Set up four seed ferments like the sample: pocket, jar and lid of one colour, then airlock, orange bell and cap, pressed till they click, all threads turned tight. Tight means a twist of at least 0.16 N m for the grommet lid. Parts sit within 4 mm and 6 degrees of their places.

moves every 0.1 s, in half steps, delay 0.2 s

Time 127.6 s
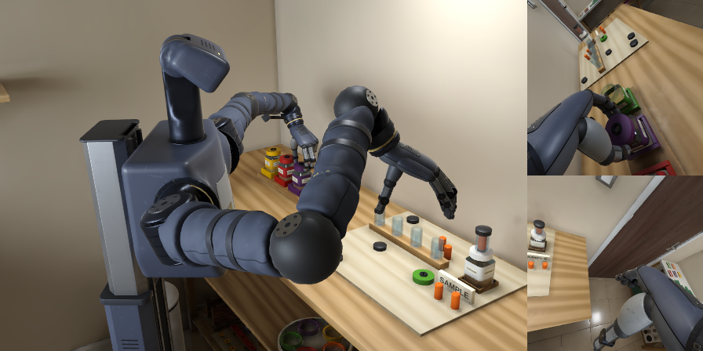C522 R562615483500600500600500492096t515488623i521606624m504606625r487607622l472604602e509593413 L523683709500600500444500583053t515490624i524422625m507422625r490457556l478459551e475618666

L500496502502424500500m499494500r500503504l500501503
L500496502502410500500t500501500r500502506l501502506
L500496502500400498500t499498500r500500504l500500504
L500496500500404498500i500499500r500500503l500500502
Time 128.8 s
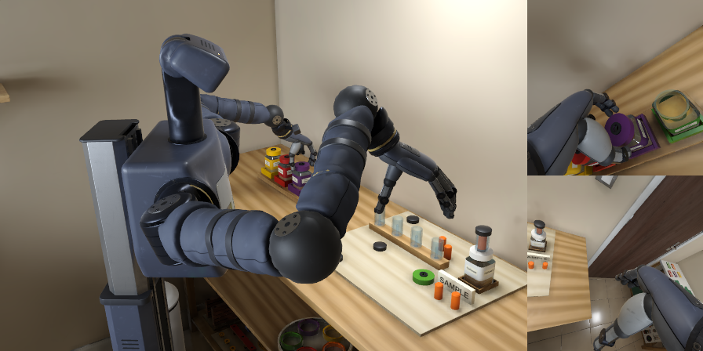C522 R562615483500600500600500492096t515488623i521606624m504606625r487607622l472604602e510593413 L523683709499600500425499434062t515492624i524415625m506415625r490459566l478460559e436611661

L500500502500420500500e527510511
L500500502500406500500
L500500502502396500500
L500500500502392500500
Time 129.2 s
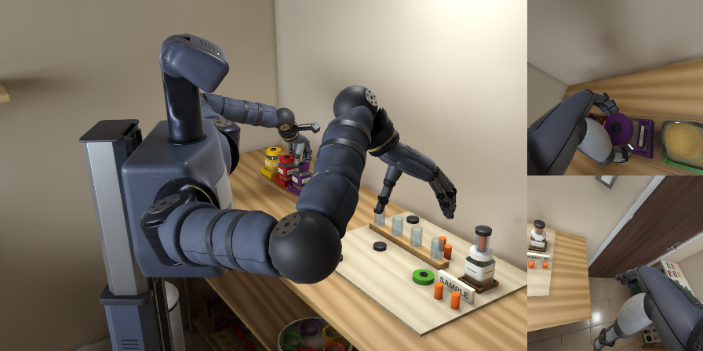C522 R562615483500600500600500492096t515488623i521606624m504606625r487607622l472604602e510593413 L523683710500600499475499403062t515492624i524415625m506415625r490460566l479461560e442612663

L498500500500392500500
L498500500498392502500
L498500498498392502500
L500500496498392502500
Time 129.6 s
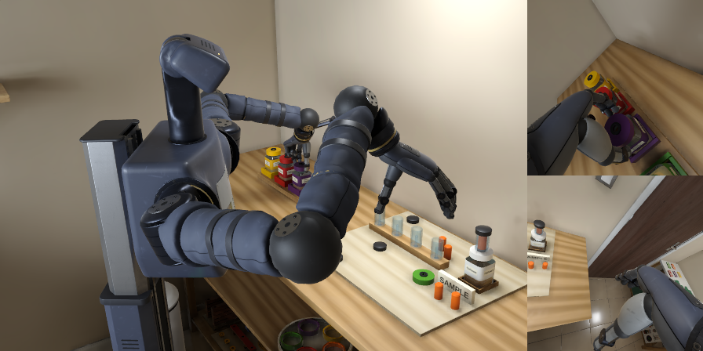C522 R562615483500600500600500492096t515488623i521606624m504606625r487607622l472604602e510593413 L523683710501600500551500414062t515492624i524415625m506415625r490460566l479461560e460614667

L500500498498392500500
L500500498500392500500
L498500496500392502500
Re500500500 L500500496500396500500e588510480
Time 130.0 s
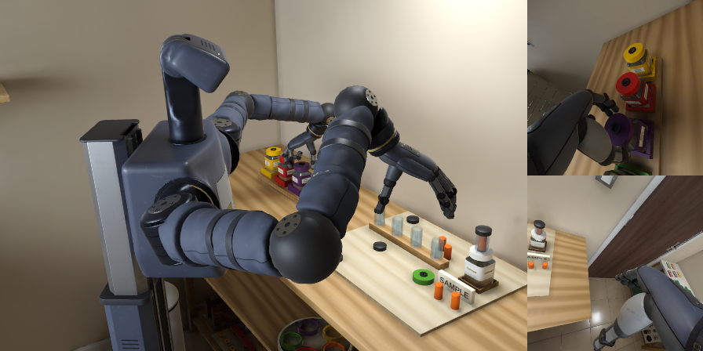C522 R562615483500600500600500492096t515488623i521606624m504606625r487607622l472604602e509593413 L523683710500600500598500478062t515492624i524415625m506415625r490460566l479461560e480617666

L500500498500430500500
L500496502500472500500
hold
L498500500
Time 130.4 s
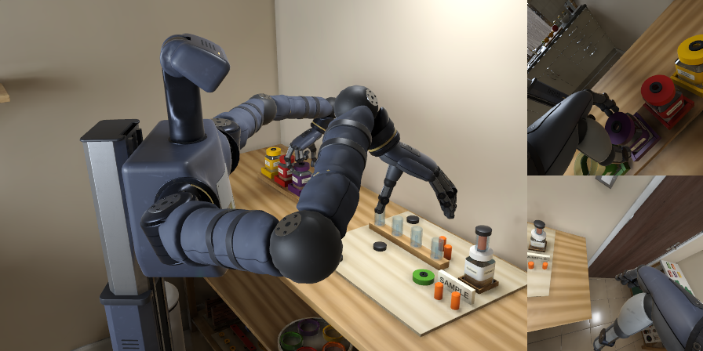C522 R562615483500600500600500492096t515488623i521606624m504606625r487607622l472604602e510593413 L523683709500600500596500529062t515492624i524415625m506415625r490460566l479461560e492618662

L500500500t500497500i500503500m500503500
Lt500489500i500511500m500511500
Lt500494500i500503500m500503499l500500499
Lt501485498i499507499m500506498r500499498l500499498
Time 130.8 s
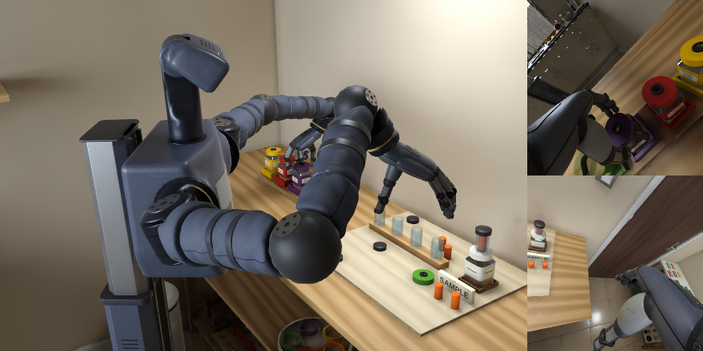C522 R562615483500600500600500492096t515488623i521606624m504606625r487607622l472604602e510593413 L523683709500600500596500529054t515488624i524419625m506419626r490460566l479461560e492618662

Lt502475495i499511498m500509497r500500497l501500497
Lt502473494i499514498m499512497r500500497l501500497
L498500500500502500500t502472494i499517498m499514497r500500497l501500497
L498500500500518500500r500500497
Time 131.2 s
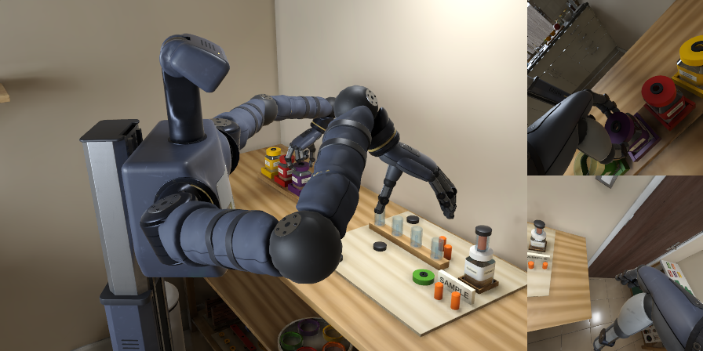C522 R562615483500600500600500492096t515488623i521606624m504606625r487607622l472604602e510593413 L523683709500600500596500529048t515484624i524421625m506422624r490460563l479461557e492618662

L498500500500542500500m500513497r500500497l500500498
L498500502500568500500t502471493r500500497l500500498
L498502502500590500500
L498502502500600500500i498515497r500499498l500499498
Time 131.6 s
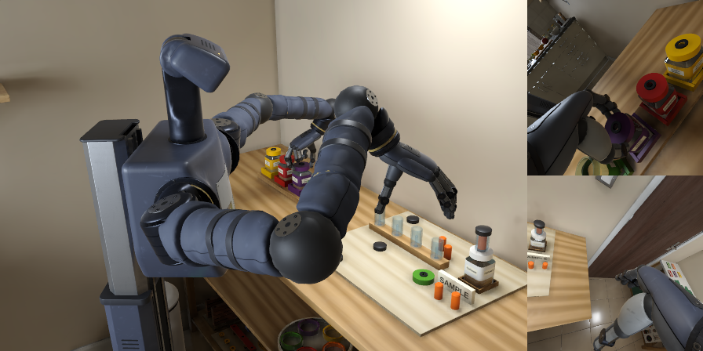C522 R562615483500600500600500492096t515488623i521606624m504606625r487607622l472604602e510593413 L523683709500600500600500500047t515485624i524422625m506423624r491460560l479461554e485617665

L498502502500600500500
L500502502500600500500
L500502502500602500500r499499499l500499499e409496502
L500502502500602500500
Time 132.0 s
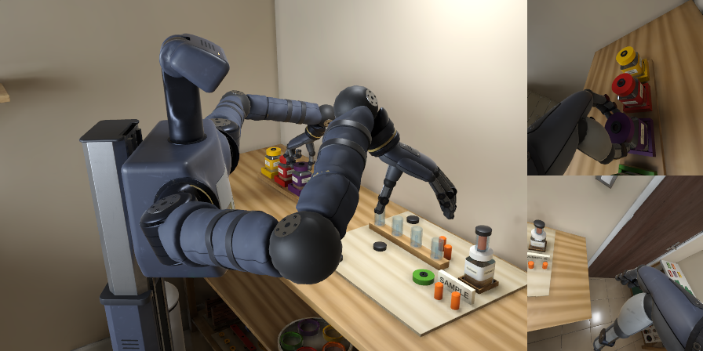C522 R562615483500600500600500492096t515488623i521606624m504606625r487607622l472604602e510593413 L522683710500600500573501432047t515485624i523422625m506423625r491459558l479460552e467615667

L500502502498602500500e407496489
L500502502498602500500t501470493r500499499l500499499
L500502502500602498500
L500502500500600498500e426492479
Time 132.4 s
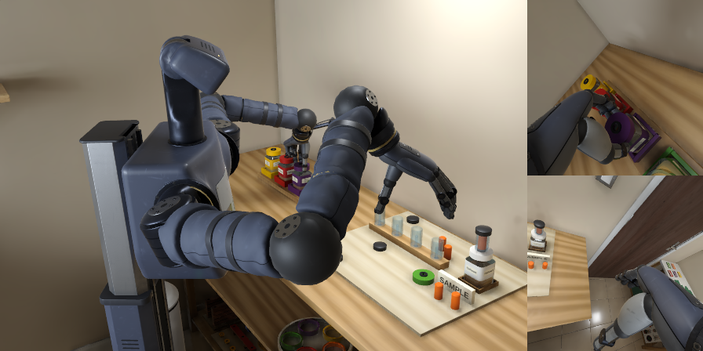C522 R562615483500600500600500492096t515488623i521606624m504606625r487607622l472604602e510593413 L523683710499600500505500400047t515485624i523422625m506423625r490458557l478459551e448614665

L500504500498600500500
L502504502498586500500e477466490
L500502502498568498500
L500502500498558498500e498480498
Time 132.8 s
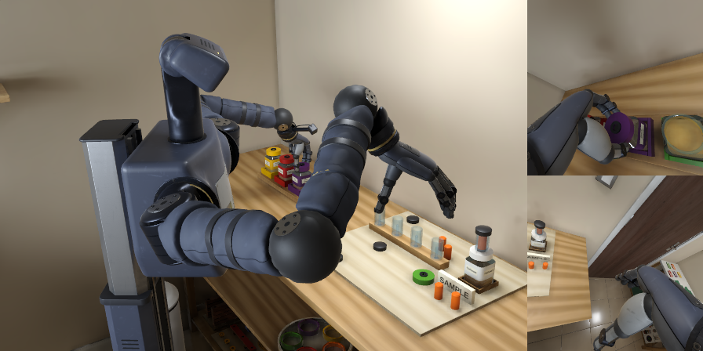C522 R562615483500600500600500492096t515488623i521606624m504606625r487607622l472604602e510593413 L523684710499600500438500421047t514485624i523422625m506423625r490458556l478458551e437610662

L500502502500556500500
L500502502500556500500
L500500502500558500500
L500502502500560500500
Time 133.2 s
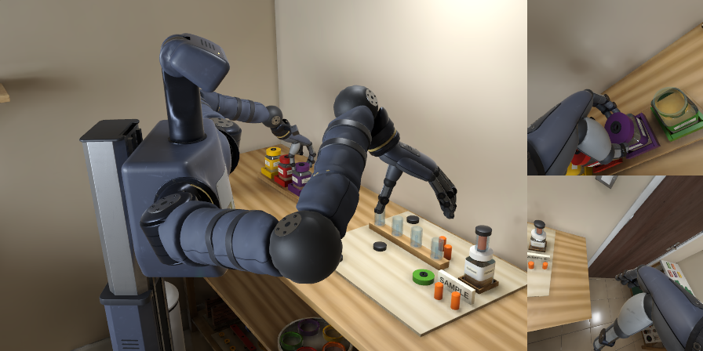C522 R562615483500600500600500492096t515488623i521606624m504606625r487607622l472604602e510593413 L523684710500600500411500454047t514485624i523422625m506423625r490458556l478458551e436609661

L502502500500568500500
L502500500500580500500
L502502500500590502500
L500504500500598502500
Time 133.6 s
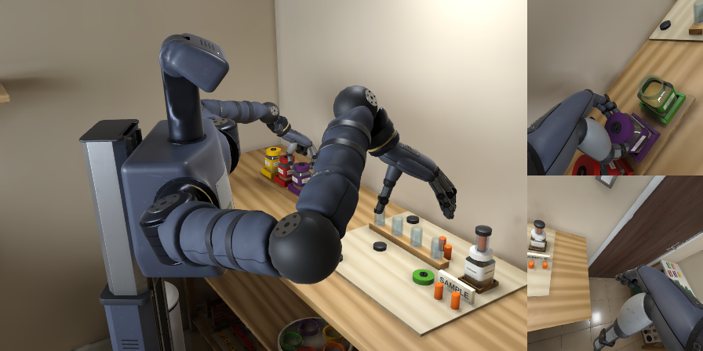C522 R562615483500600500600500492096t515488623i521606624m504606625r487607622l472604602e510593413 L523684710500600500400500503047t514485624i523422625m506423625r490458556l478458551e441620663

L500502498500596500500
L500502498500582500500
L500502498500566502500
L500500498502552502500
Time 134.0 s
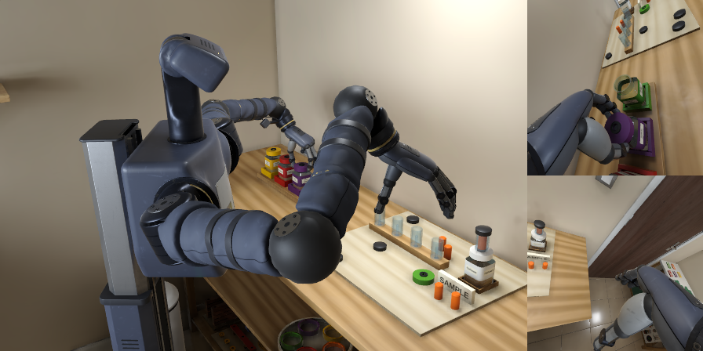C522 R562615483500600500600500492096t515488623i521606624m504606625r487607622l472604602e510593413 L523684709501600500419501559047t515485624i523422625m505423625r490458556l478458551e456622666

L498500498502538502500
L498500498500528502500t498470493m501510498r500499499
L498500498500520502500
hold
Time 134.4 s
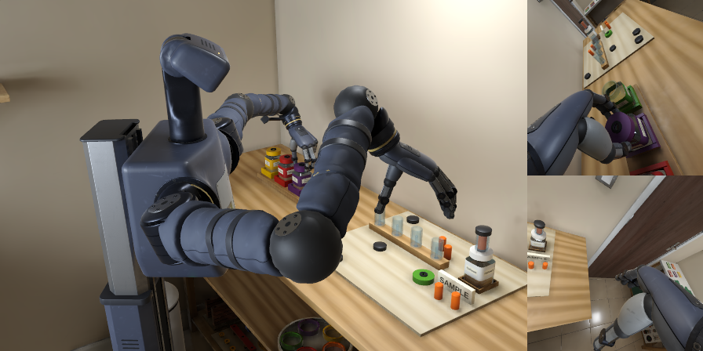C522 R562615483500600500600500492096t515488623i521606624m504606625r487607622l472604602e510593413 L523684710500600500445500584047t518485625i523422625m505424625r490458556l478458551e478617666

Lt495470492
hold
hold
L498500498500504500500t496483497i500508499m501506499
Lt500499500i500501500m500501500
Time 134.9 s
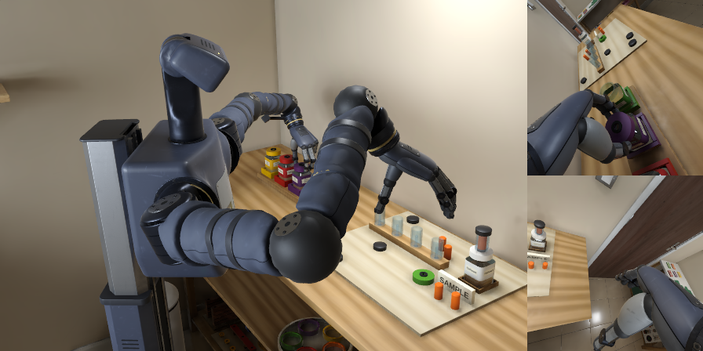C522 R562615483500600500600500492096t515488623i521606624m504606625r487607622l472604602e510593413 L523684710500600500448500586047t519484624i523422625m505424625r490457556l478458551e481617666

Lt500502500i500499500m500499500
Lt499502500i500498500m500497500
L498498498t499503500i500496500m500496500
L500490498500500500500t498507500i500493500m500493500r500501502l500501501
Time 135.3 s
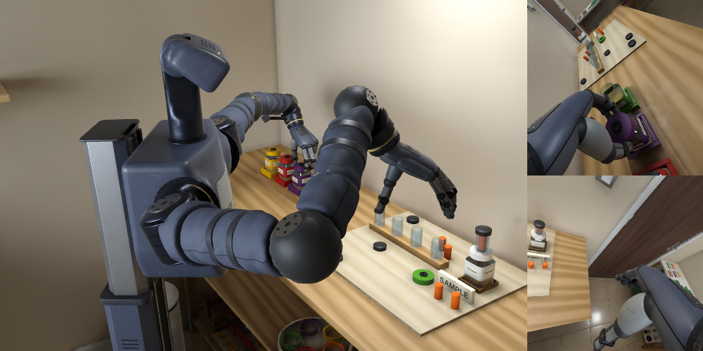C522 R562615483500600500600500492096t515488623i521606624m504606625r487607622l472604602e510593413 L523684710500600500449500586050t520487625i523421625m505423625r490457556l478458551e481617665

L500472498500496500500t497509500i500492500m501490500r500501504l500502504
L501456494500492500500t497506500i501495500m501493500r500502507l501503504
Re500502500 L508450479500482500500t498502500m501496500l501501505e423506507
L517448463500472502500r500500502e411510502
